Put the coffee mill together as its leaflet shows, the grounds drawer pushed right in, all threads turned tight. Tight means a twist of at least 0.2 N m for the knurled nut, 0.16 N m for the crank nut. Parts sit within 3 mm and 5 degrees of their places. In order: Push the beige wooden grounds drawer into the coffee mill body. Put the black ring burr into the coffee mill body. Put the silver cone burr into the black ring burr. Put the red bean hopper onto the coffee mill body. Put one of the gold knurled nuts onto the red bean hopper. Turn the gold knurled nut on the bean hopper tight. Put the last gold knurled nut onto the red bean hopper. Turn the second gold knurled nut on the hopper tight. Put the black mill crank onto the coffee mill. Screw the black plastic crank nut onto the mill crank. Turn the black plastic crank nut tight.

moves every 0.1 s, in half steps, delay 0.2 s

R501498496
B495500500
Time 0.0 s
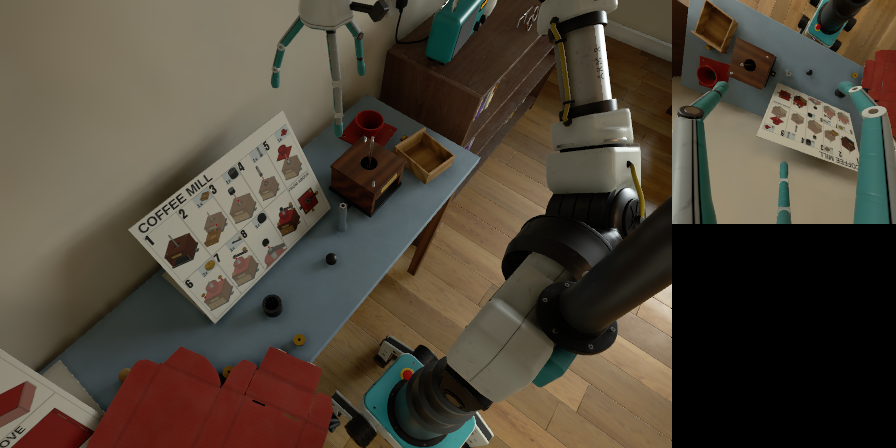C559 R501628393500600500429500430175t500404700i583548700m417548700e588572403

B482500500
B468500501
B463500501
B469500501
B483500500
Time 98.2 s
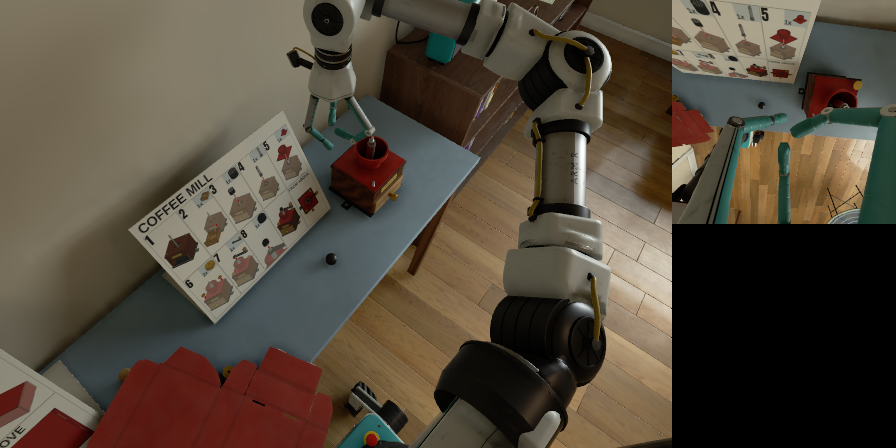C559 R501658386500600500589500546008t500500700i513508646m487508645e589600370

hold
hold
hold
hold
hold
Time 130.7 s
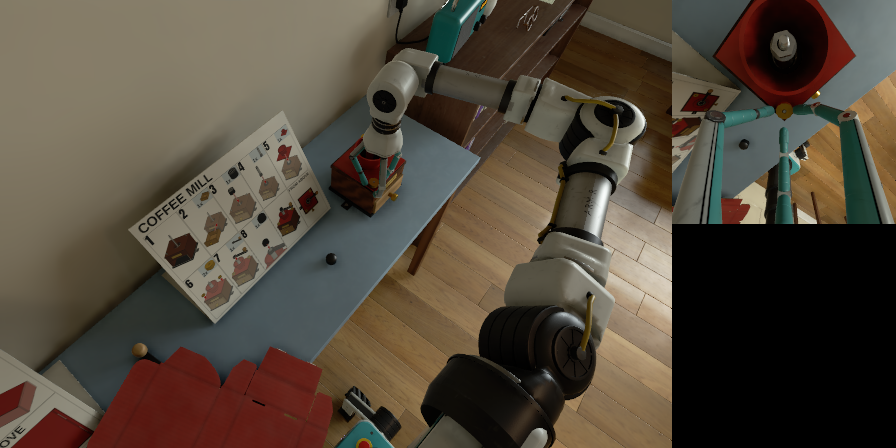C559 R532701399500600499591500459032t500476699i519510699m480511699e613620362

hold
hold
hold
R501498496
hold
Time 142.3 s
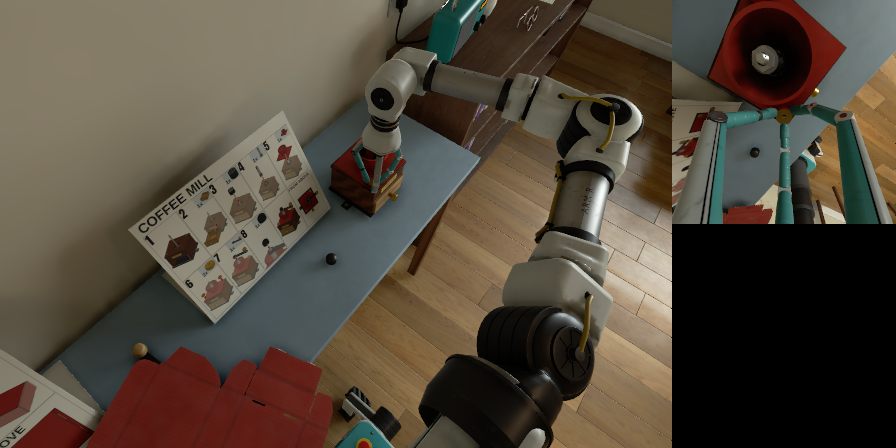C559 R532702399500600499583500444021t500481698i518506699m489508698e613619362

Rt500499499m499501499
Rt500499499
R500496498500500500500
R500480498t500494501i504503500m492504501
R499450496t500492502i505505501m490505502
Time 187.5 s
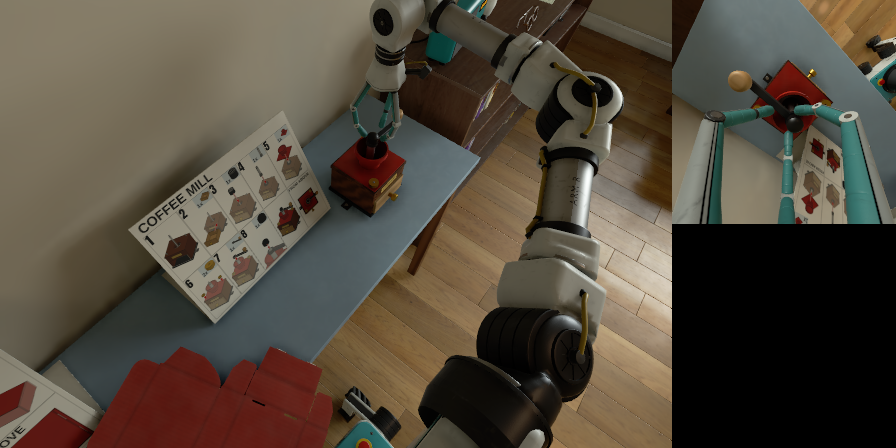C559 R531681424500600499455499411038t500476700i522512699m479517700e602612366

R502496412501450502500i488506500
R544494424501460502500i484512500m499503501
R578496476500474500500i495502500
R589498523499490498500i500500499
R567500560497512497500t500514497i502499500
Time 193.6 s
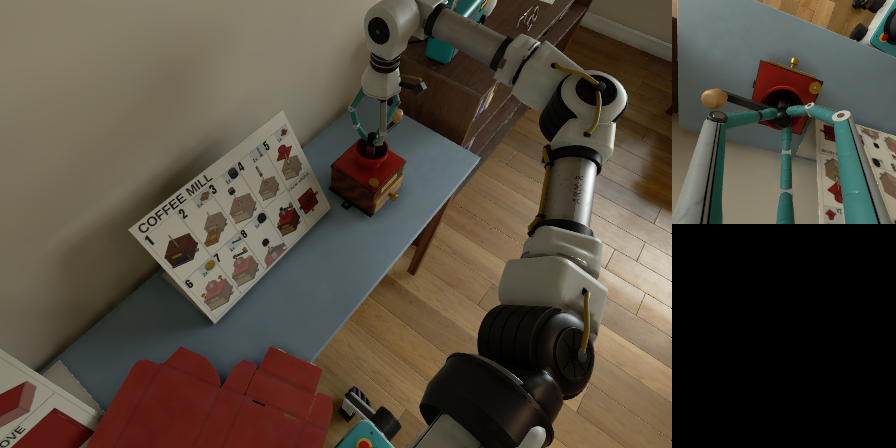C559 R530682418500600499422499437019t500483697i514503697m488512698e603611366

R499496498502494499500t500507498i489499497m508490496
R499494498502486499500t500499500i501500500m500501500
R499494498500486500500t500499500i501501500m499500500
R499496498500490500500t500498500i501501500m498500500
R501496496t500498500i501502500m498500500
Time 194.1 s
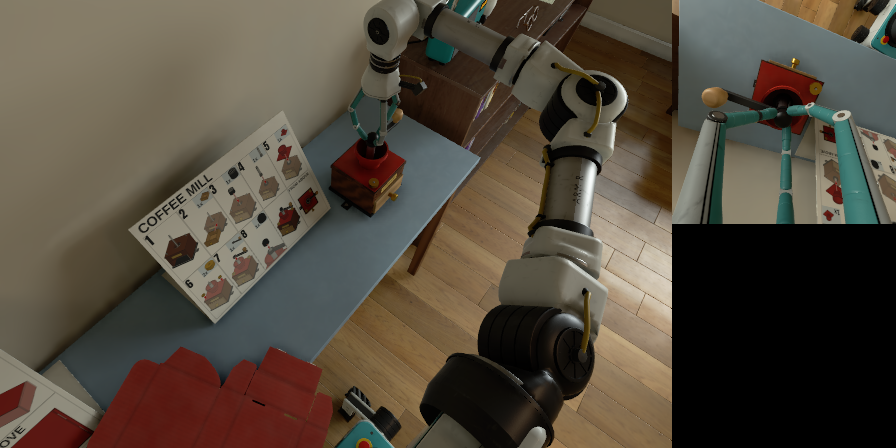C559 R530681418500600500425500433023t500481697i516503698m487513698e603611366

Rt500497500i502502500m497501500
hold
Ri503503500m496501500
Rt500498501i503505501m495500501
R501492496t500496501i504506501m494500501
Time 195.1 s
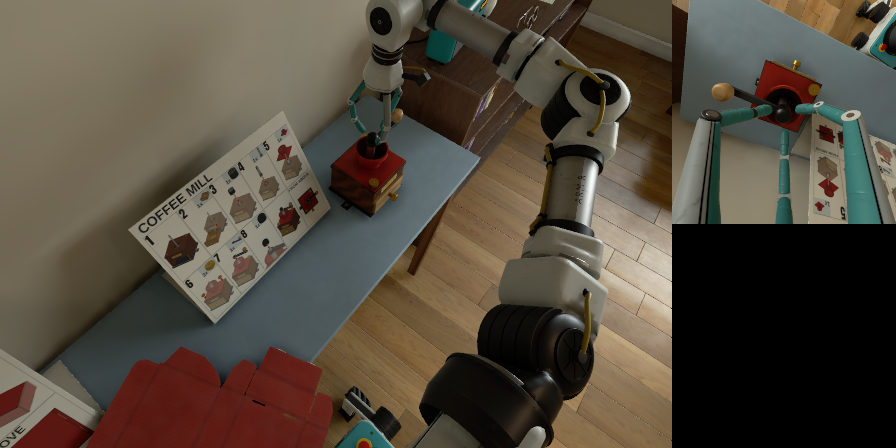C559 R531675418500600500427500431042t500472699i524513699m476515699e603610365

R602410456t500487500i511507500
R591430459
R570448468
R540470481
R517484490
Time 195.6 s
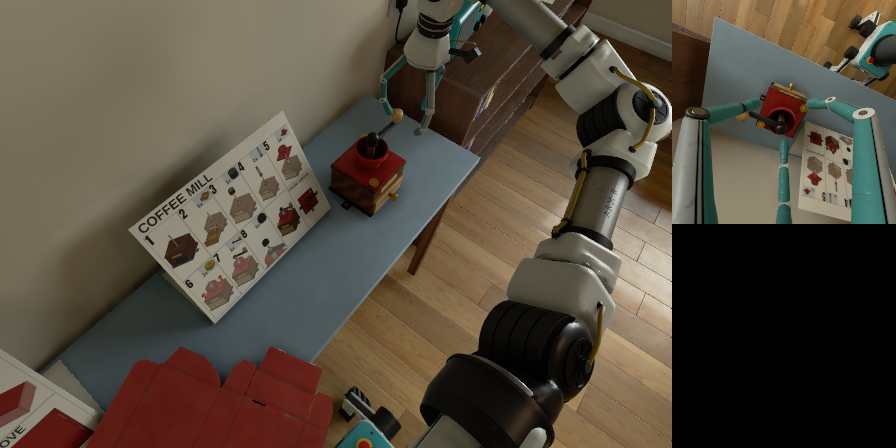C559 R550656411499600501427500431078t500454699i539523700m461523699e616610359

hold
hold
hold
hold
hold
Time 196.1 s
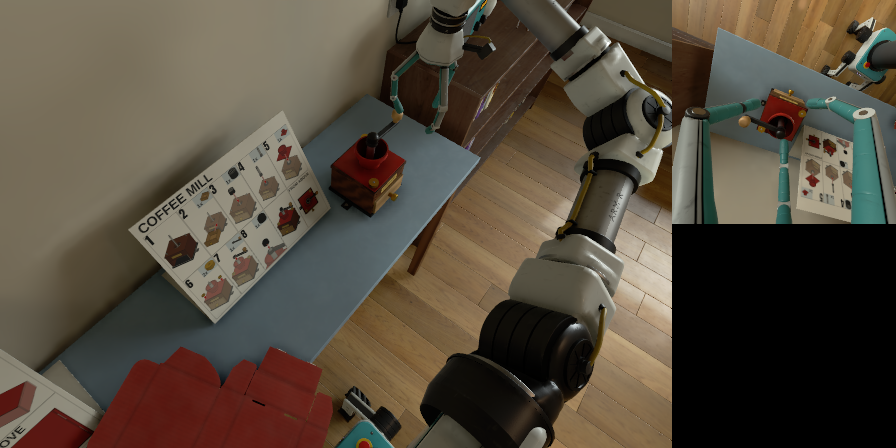C559 R553654409500600500427500431079t500453699i540523700m461523699e619612358

hold
hold
hold
hold
hold
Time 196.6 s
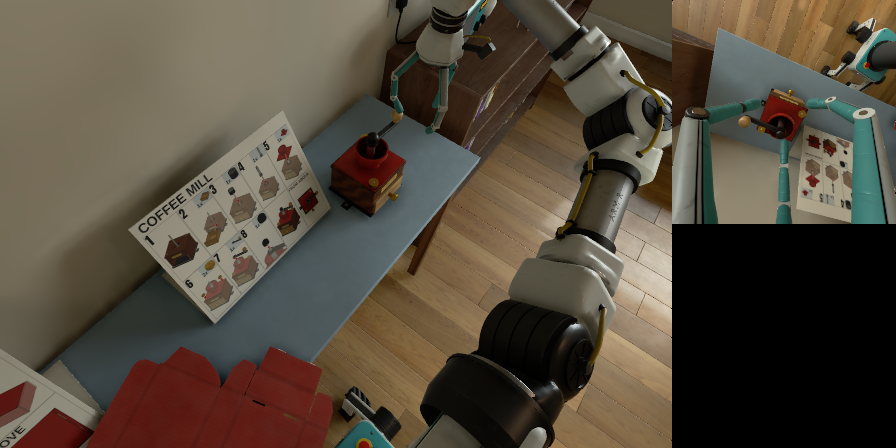C559 R553654409500600500427500431079t500453699i540523700m461523699e619611358

done
